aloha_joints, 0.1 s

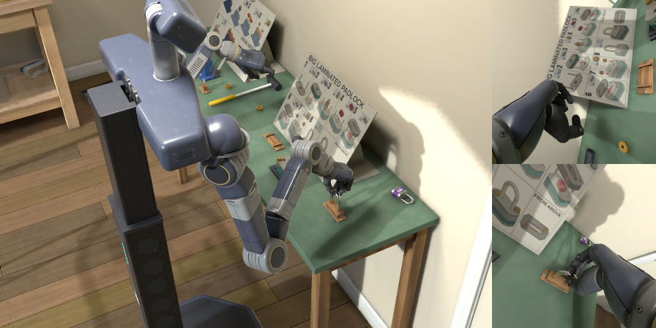R joints 42 21 -69 110 1 -85 31, 465 -118 89, 0 0 -100, 100 0 0, 5, tips 15 36 124, 23 56 125, 7 56 125, -10 40 59, -21 39 54. L joints 81 39 -47 92 72 -76 -75, 496 426 183, 49 13 -86, -64 73 -25, 14, tips 17 -26 106, 17 -68 108, 7 -43 74, -10 -40 66, -22 -39 59. Torso joints 660. Base. Camera -299 -1254 1346, 30 71 -64, 90 -42 -5
[1.420, 0.675, -0.819, 1.613, 1.263, -1.328, -1.312, 0.15, 0.017, -0.026, 0.106, 0.017, -0.068, 0.108, 0.007, -0.043, 0.074, -0.010, -0.040, 0.066, -0.022, -0.039, 0.059, 0.741, 0.358, -1.209, 1.927, 0.012, -1.479, 0.549, 0.05, 0.015, 0.036, 0.124, 0.023, 0.056, 0.125, 0.007, 0.056, 0.125, -0.010, 0.040, 0.059, -0.021, 0.039, 0.054, 0.660, 0.000, 0.000, 0.000]

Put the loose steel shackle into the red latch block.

[1.420, 0.675, -0.819, 1.613, 1.263, -1.328, -1.312, 0.15, 0.017, -0.026, 0.106, 0.017, -0.068, 0.108, 0.007, -0.044, 0.073, -0.010, -0.040, 0.066, -0.021, -0.040, 0.059, 0.706, 0.398, -1.180, 1.950, 0.039, -1.528, 0.565, 0.00, 0.016, 0.051, 0.119, 0.022, 0.048, 0.123, 0.006, 0.048, 0.122, -0.010, 0.041, 0.057, -0.021, 0.040, 0.053, 0.660, 0.000, 0.000, 0.000]
